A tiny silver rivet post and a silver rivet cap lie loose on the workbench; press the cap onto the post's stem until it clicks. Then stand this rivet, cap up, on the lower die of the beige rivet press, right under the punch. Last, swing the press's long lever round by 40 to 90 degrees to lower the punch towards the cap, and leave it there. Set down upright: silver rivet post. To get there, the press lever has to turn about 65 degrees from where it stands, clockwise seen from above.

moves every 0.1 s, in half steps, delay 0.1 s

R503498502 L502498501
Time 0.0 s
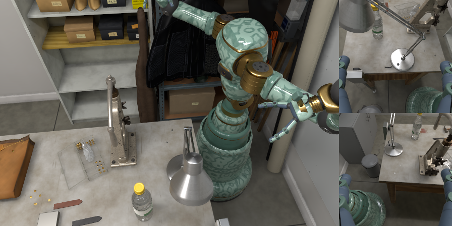C550 R496599461517550415403496478083t500451596i500549597e507630527 L564611340419558500497495600083t500550596i500451597e629636363

R503494502 L503494502
R503484502e496490492 L503484502e506480505
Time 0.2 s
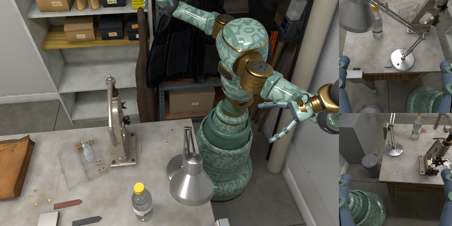C550 R496598461517550415403496478083t500451596i500549597e507630527 L564610340419558500497495600083t500550596i500451597e628636363

R503470502e497480488 L503470502e512462507
R503458502e498466489 L505458504e511452506
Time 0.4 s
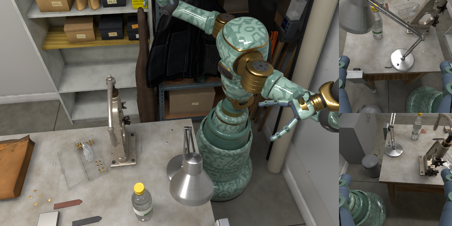C550 R496595461517550415403495478083t500451596i500549597e506627525 L565607340419558500497495600083t500550596i500451597e630632364

R503450502e500458487 L503450502e504448501
R503444502499500502500e499454484 L502444501e501446498
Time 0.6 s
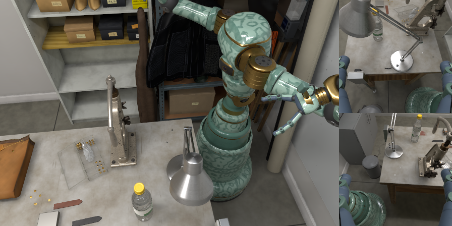C550 R496590461517550415403495478083t500451596i500549597e506623524 L565602340419558500497495600083t500550596i500451597e630626364

R502450501e500456490 L500450503499500502500e503450500
R502458501e502460494 L500458503e504456501
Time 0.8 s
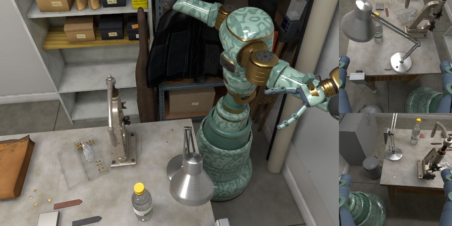C550 R496584461517550415403495478083t500450596i500549597e506618523 L565596340419558500497496600083t500550596i500451597e631620364

R502462504e502464494 L503460502e503458500
R502462504e502464494 L503458502e501458498
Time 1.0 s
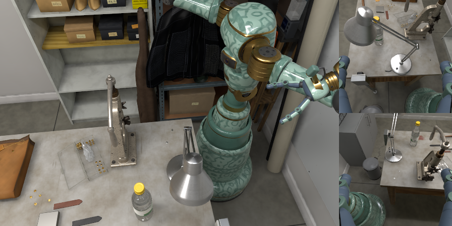C550 R496580461517549415403495478083t500450596i500549597e507614522 L565592340418558500497496600083t500550596i500451597e631616365

R502464501e502464494 L500462503e503460500
R502464501e502466494 L500464503e504460501
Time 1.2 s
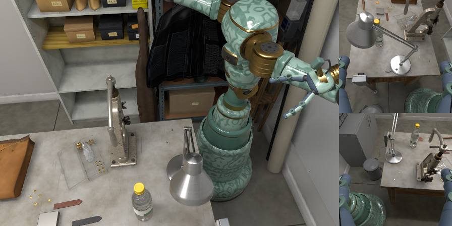C550 R496576461517549415403495478083t500450596i500549597e507612522 L565588340418558500497496600083t500550596i500451597e631614365

R500460503e502462494 L502460501e503458500
R500460503e502462494 L502460501e503456500
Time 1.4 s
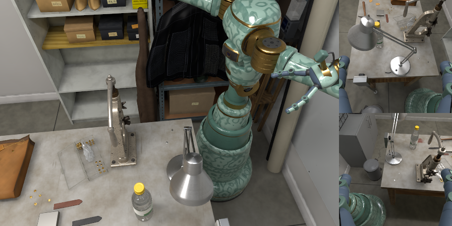C550 R496571461517550415403495478083t500450596i500549597e507606521 L565583340418558500497496600083t500550596i500451597e632607365

R500462503e500464493 L500462503e503456500
R500470503e501470496 L500468503e506460502
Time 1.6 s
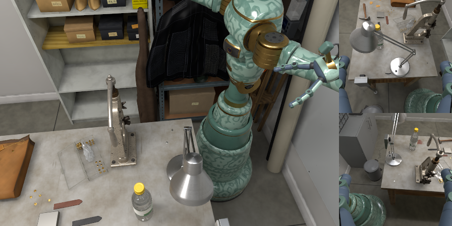C550 R496567461517549415403495478083t500450596i500549597e507602520 L564579340418558500497496600083t500550596i500451597e633602365

R502482501501500498500e500482497 L502480501501500498500e508470503
Re499494494
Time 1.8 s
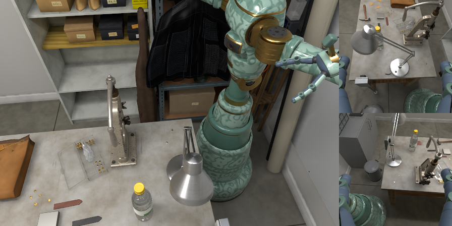C550 R496565461517550415403495478083t500450596i500549597e507599520 L564577340419558500497495600083t500550596i500451597e633599365

hold
R502498504
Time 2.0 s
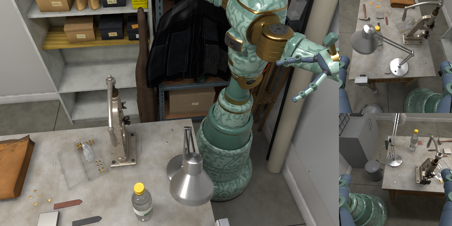C550 R496565461517550415403496478083t500450596i500549597e507600520 L564577340419559501497495600083t500550596i500451597e633599365

L502496504
hold
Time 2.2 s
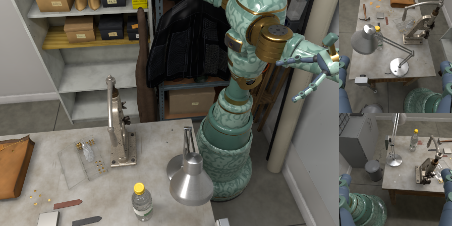C550 R496565461517550415403496478083t500450596i500549597e507599520 L564577340419559501497495600083t500550596i500451597e633599365

hold
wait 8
L488510513t500494500i500509499
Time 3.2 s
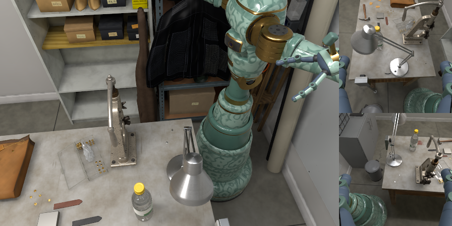C550 R496565461517550415403496478083t500450596i500549597e507599520 L564577340419559501497495600083t500550596i500451597e633599365

L472524524t500488496i500512496
L453540535498498499500t500488495i500511494
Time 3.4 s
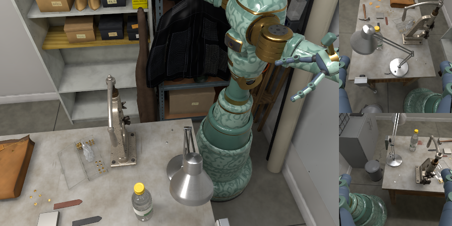C550 R496565461517550415403496478083t500450596i500549597e507599520 L562579342419559501497495600080t500546597i500456597e634600365

L439552544500498497500t500490492i500513489
L433558549500500497500t500488490i500511490
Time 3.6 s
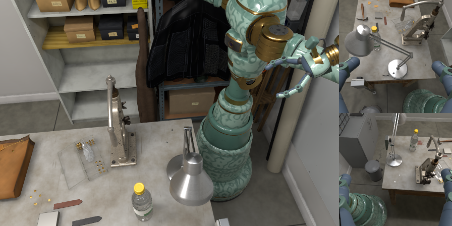C550 R496565461517550415403496478083t500450596i500549597e507599520 L556584346419559500496496600063t500538593i500464593e634600365

L430560553500500497500t500488492i500511493
L430562553500498497500t500491495i500510497
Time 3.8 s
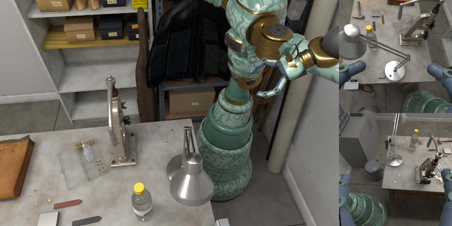C550 R496565461517550415403496478083t500450596i500549597e507599520 L550589349420560500496496600051t500533589i500470588e634600365

L430562553498498496500t500491498i500511499
L429562551t500489499i500504499
